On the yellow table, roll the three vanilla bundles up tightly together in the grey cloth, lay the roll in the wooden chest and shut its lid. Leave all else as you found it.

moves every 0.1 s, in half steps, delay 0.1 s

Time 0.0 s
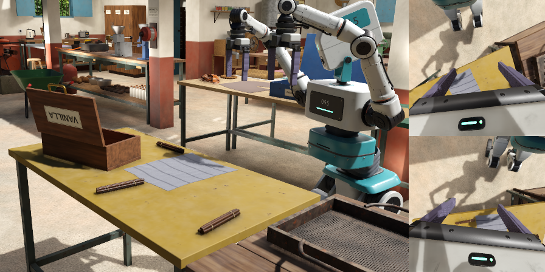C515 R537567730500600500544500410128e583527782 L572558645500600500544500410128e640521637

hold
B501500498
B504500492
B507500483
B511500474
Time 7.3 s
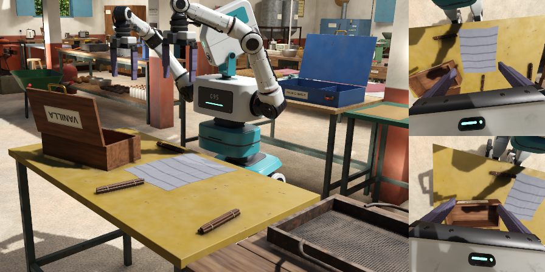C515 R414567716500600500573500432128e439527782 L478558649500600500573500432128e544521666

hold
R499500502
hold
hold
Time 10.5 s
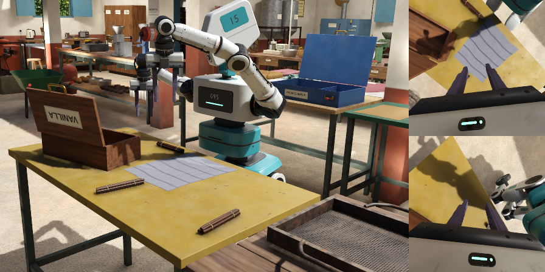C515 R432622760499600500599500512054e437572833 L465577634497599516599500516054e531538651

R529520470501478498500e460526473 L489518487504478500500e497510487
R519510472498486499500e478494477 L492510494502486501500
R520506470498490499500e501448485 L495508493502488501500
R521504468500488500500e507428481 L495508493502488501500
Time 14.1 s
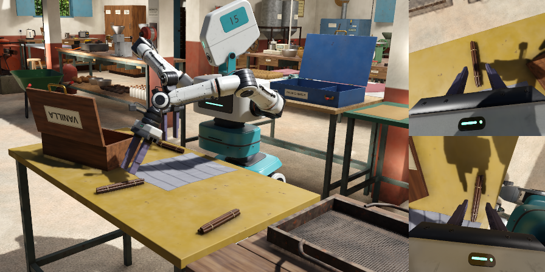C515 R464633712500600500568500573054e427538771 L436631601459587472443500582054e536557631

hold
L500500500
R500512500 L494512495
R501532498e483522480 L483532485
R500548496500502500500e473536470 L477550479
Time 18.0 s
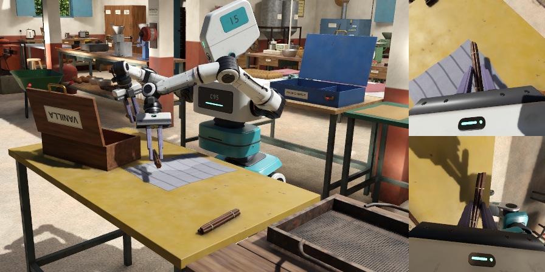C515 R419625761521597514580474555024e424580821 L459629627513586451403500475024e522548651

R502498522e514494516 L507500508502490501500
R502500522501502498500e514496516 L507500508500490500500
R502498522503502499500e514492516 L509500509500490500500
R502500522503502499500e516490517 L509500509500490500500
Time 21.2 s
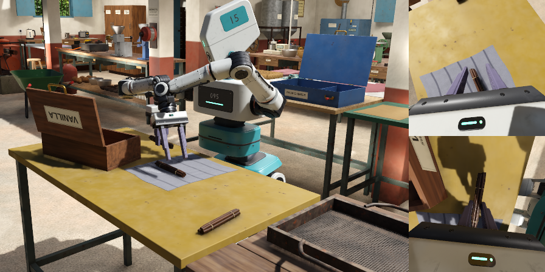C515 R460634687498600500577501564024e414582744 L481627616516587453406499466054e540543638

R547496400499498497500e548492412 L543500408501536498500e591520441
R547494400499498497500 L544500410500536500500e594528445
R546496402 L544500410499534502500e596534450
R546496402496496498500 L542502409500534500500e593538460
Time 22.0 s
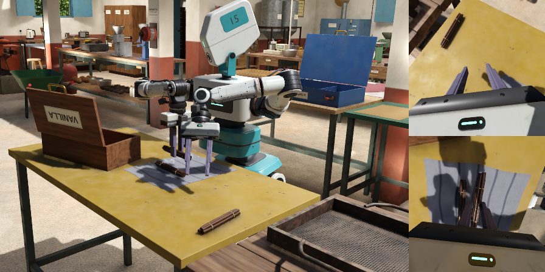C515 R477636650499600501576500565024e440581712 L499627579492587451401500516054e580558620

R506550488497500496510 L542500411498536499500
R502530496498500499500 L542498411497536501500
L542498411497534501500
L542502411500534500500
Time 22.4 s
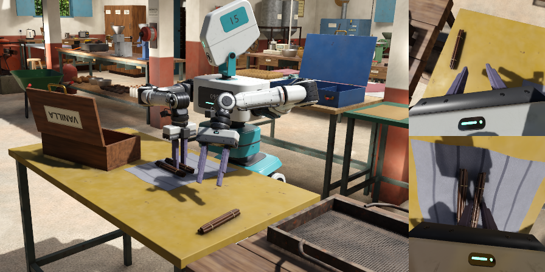C515 R478645647500600500575500566024e441585711 L508627559479587455409499541054e592566620

L542502411500536500500
L538510423498532499500
L529526443498524499500
R500482500 L516524465498514499500
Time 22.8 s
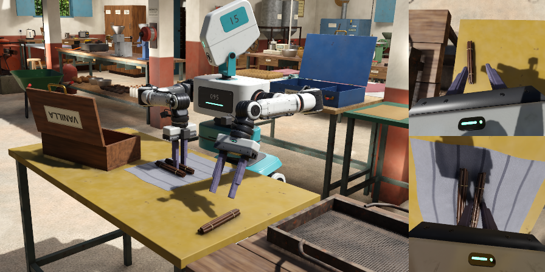C515 R478645647500600500575500566024e440585711 L517629541469587462421499562054e592572618

R500456500 L506512485
R499454502
hold
hold
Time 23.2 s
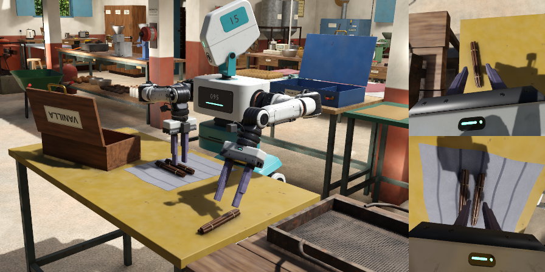C515 R478638647500600500575500566034e441581711 L518632538467587462424500565054e592573618

R500500500
hold
R491490491
R473476477500500500540
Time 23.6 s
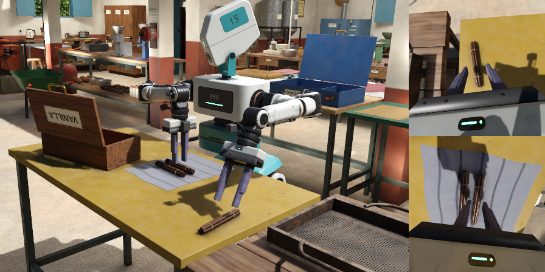C515 R478637646500600500575500566034e441581711 L518632538468587462424500565054e592573618

R473474477500500500540
R489488490500500500540
R499498497500500500540
R500500500500500500528
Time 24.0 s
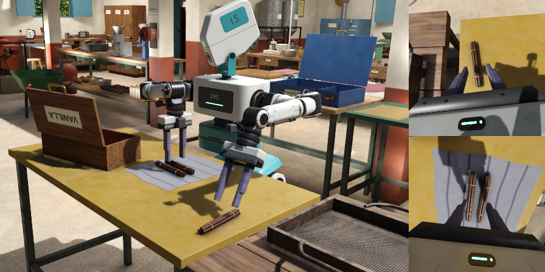C515 R474634643500600501575499566085e443579710 L518632538468587462424500565054e592573618

hold
hold
hold
R498530499 L492520489
R498556499497500501487 L485538481e472506492
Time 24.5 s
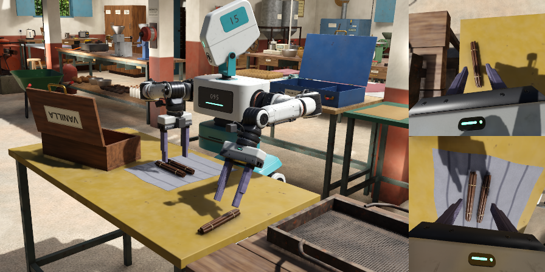C515 R474634643500600500575500566086e442581710 L518632538468587462424500565054e591574618

R499554497 L482548477
R500534500500500500468 L484542478499500502487
R500518500 L488532485
L492520489
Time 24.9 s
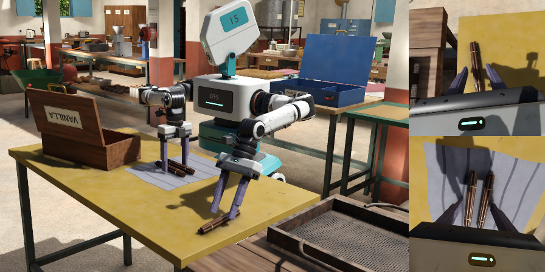C515 R474644643500600500575500566078e441585710 L515642533467587462424499565054e584577616

L496508495
hold
L500500500
L500500500500500500481
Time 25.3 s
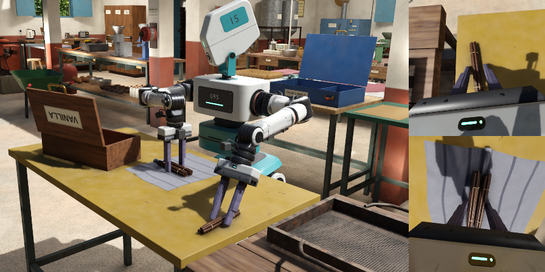C515 R474644643500600500575500566054e441585710 L514644532467586462424500565041e584577616

hold
hold
hold
L500500500500500500496
hold
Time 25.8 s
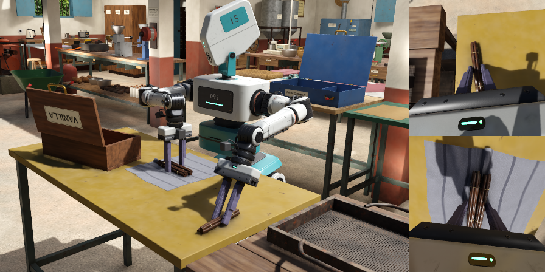C515 R474644643500600500575500566054e441585710 L514644532467586462424500565025e584577616

hold
R500500500500500500512 L498466504500498500504
L494434511500494500500
L488426532500482500500
R500494500 L480442555501470498500
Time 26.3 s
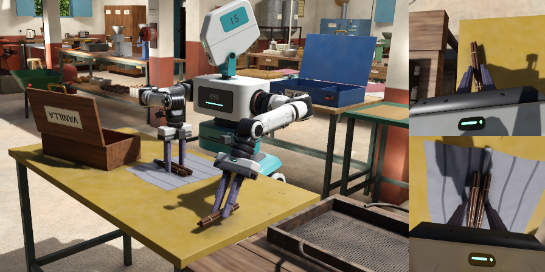C515 R474644643500600500575500566055e441585710 L513634534468586461422499562024e585572617

R500470500e502478501 L475464575501464498500
R493444501e500466504 L468482587500464500500
R465438507e486466513 L467494593500466500500e493480505
R435448513e471474526 L465498597502466501500
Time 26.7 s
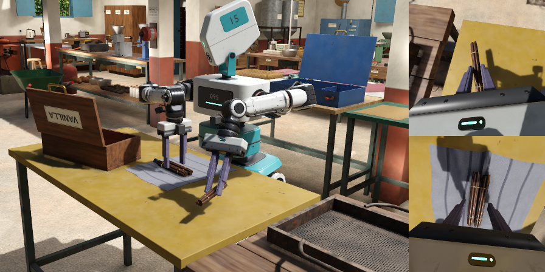C515 R473636643500600500575500566066e441579711 L507627551480586453408500540024e586565619

R417456518e464482531 L464502596502466501500
R414460518e466484532 L464500596502466501500
R412462518e470482532 L465500597502464501500
R410464517500500500493e474482529 L465500597503464499500
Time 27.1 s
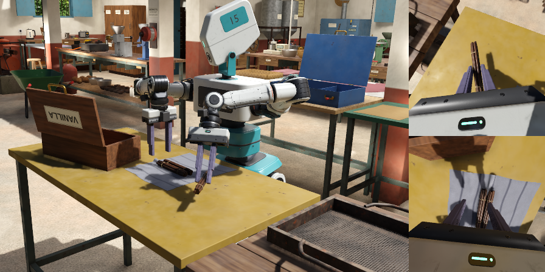C515 R455627647500600500575500566066e433575718 L499627572492586450401500515024e576559620

R409468518e476482528 L465500597503466499500
R409472518 L465502597502466501500
R409476518500500500493 L465502597500466500500
R409478518 L463500598500466500500
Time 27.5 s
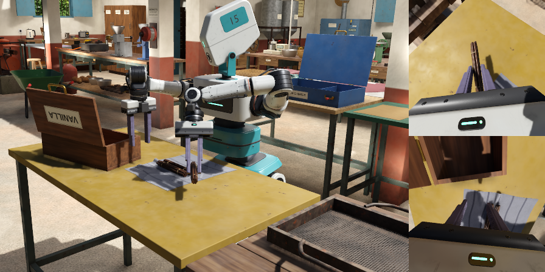C515 R435620651501600500575500566052e428572724 L492627594505586450401500489024e559554624

R417480518501500503493 L463500598502464501500
R433484512 L465500597502464501500e414488539
R462490508499500502495 L465500597500466500500
L465500599500466500500
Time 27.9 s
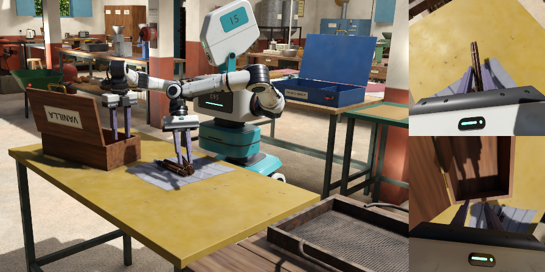C515 R418616655500600500575500566040e427571726 L483627618520586454408500460024e541551632

R500500500 L465502599502464501500
L466506595502466501500
L471524582500472500500
L477542562500478500500
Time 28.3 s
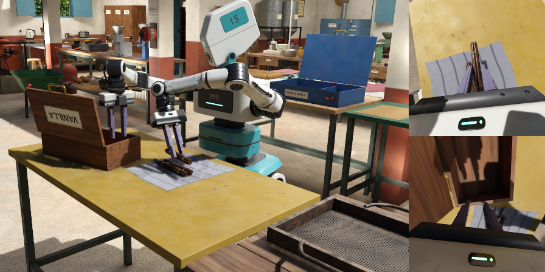C515 R418616655500600499575500566040e427571726 L477629637530587460420500440024e525554642

L487544534500488500500
L494536511501496503516
L500520500
L501508498
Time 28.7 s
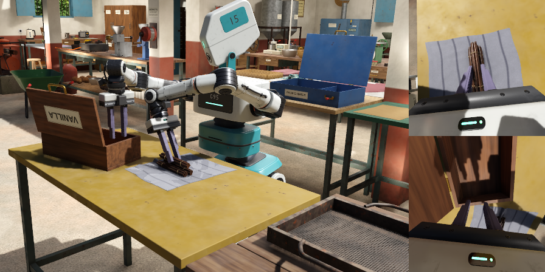C515 R418616655500600500575500566040e427571726 L474637643533587462425500434024e520558644

hold
hold
hold
L501494498
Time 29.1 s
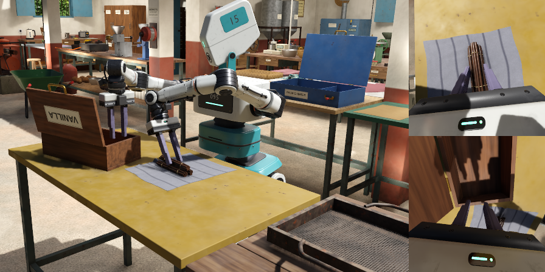C515 R418616655500600499575500566040e427571726 L474638643532587462425500434040e520558644

L498468495
L496442487504500502500e515462510
L487440460512500508500e530458498
R504500497 L479452433517500515500
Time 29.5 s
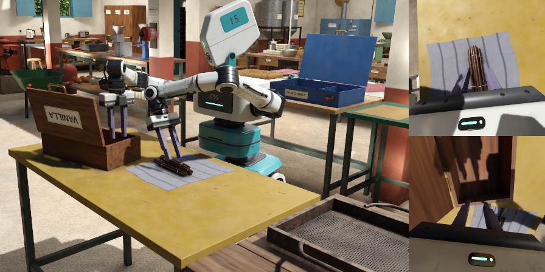C515 R418616655500600499575500566040e427571726 L473629641531588464425500434040e524552644

R520506474 L475474417521500520500
R540510453 L473490414525500522500
R555516438 L474498412527500523500
R557524433 L473502414526500525500
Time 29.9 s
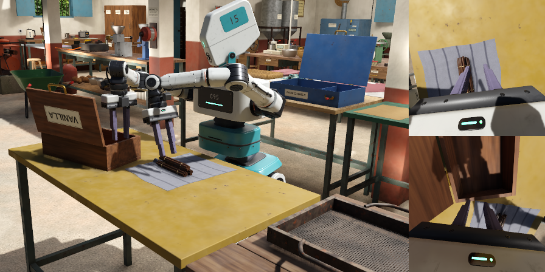C515 R424617648500600500575500566040e435571718 L468624622518597481425501434040e532556635

R550544443 L473512416526500525500
R537566458 L476528425523500521500
R516574477 L484550453513500514500
R505568491e488532501 L491562482503502506500
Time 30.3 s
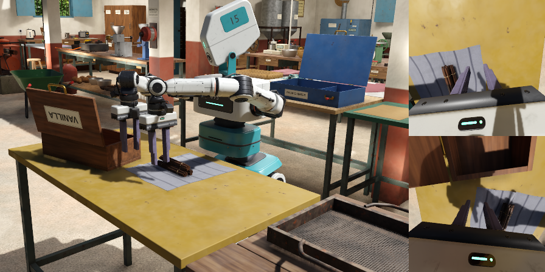C515 R434628637500600500575500566040e443577710 L463628605502600500425501434040e533566629

R500540500e486516506 L497540496
L500514500
hold
hold
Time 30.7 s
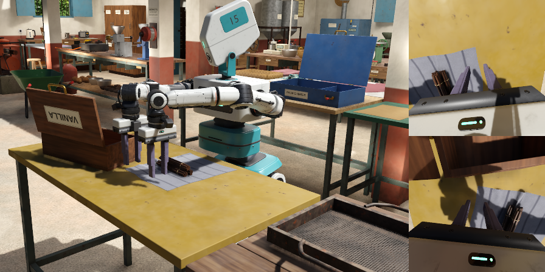C515 R434636636500600500575500566040e442579711 L462636604500600500424500435040e533568628

hold
hold
R504526505 L504526502
R507552508 L507550504
R503552506 L505552503
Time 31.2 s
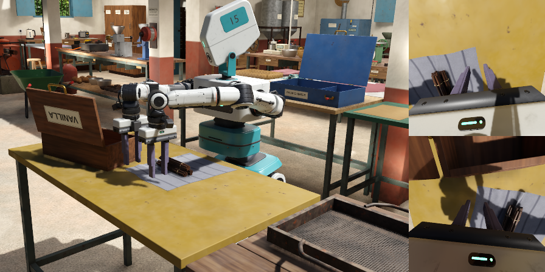C515 R435639637500600500575500566040e439583712 L463639605500600500424500435040e535570627

R503534504500500500490 L504534502500498500490
R506516505 L506516505
R510504507500500500480 L509506509500500500480
R512504508 L511504510
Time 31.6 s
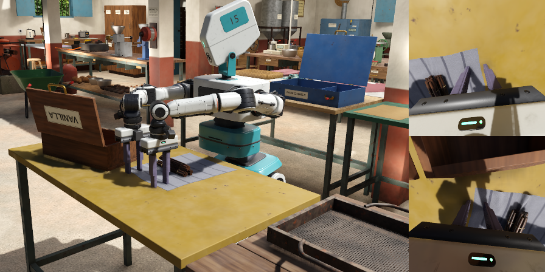C515 R436645639500600499575500566020e437585714 L464645606500600500425500434032e536571626

R507504508501502498490 L510504507500500500478
R510504507 L508504506
R508504506502500501495 L508504506500500500495
R508504506502498501495 L508504506501500498495
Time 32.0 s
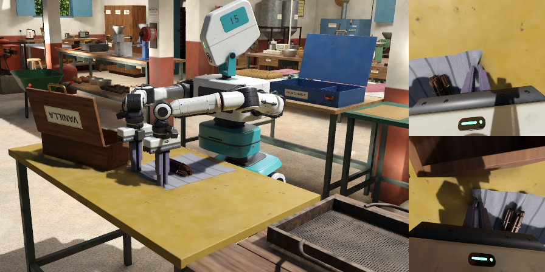C515 R438645640500600500576500565003e435585715 L466645607500600499425499434006e539570625

R506504505 L509508505501500498500
hold
hold
hold
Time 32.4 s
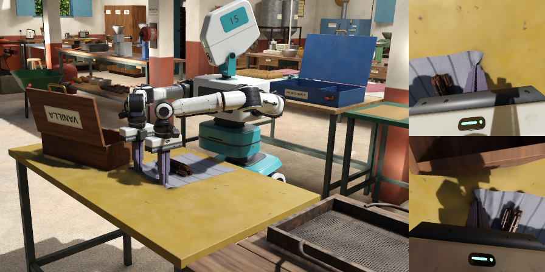C515 R439645641500600500575500566003e435586715 L467645608500600500425500434003e540570624

hold
R508476511499500502500 L512476508499500502500
R518448521496500503500e479468518 L522446518496500503500
R532430530495500506500 L533428528495500506500
R540434536494500508500 L540434536494500508500
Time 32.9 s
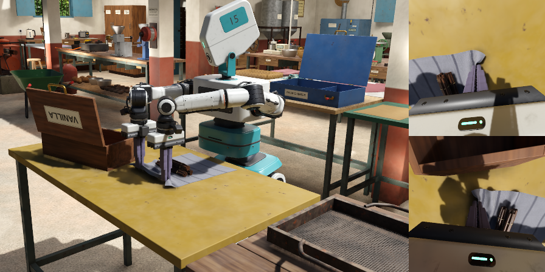C515 R443636645497600497575504566003e431580719 L471636612497600497425496434003e548563623

R549448541491500509500 L550448542493500510500
R556462549489502512500 L556462549489500512500
R559482551487500516500 L558482553487500516500
R557500550486500518500e487486520 L559500551485500517500
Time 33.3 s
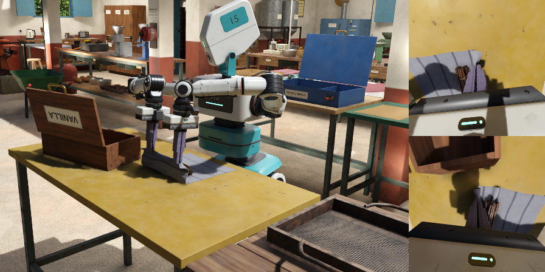C515 R454627655487598488574518565003e426576726 L483627622486598488426482435003e566556621

R548516543484500519500 L550516542484500519500
R537522533483500520500 L539522534483500520500
R527524523483500520500 L526524525483500520500
R518524514483500520500 L517524515484500519500
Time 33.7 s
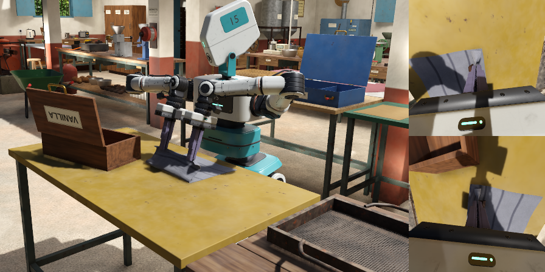C515 R463631662472593475570538561003e425575728 L491631630471592475431462439003e581558621

R512522508486500518500 L511524510485502515500
R508518506489500512526 L509520509489502512525
R504510505494500508500 L504512505494500508500
hold
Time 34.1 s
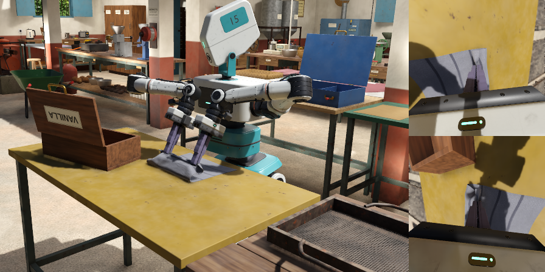C515 R465635664463587467566550557006e426575726 L493635631462587468435450443003e584560620

L500500500
hold
hold
R502496501 L502496501
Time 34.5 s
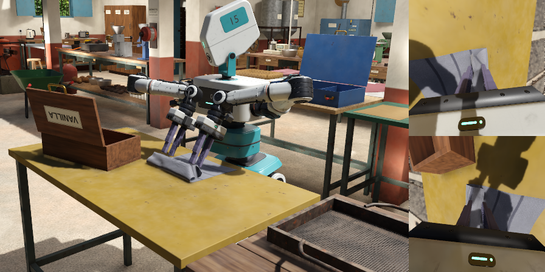C515 R465635664462586467565550557029e427575726 L493635631462587467435450443028e584560620

R508476506502500496500 L507474508502500496500
R517456515505500494512e506462505 L517456515505500494512
R529466526512500486500e503468506 L530468525511500488500
R541488535517500480500e498494504 L539490534517500480500
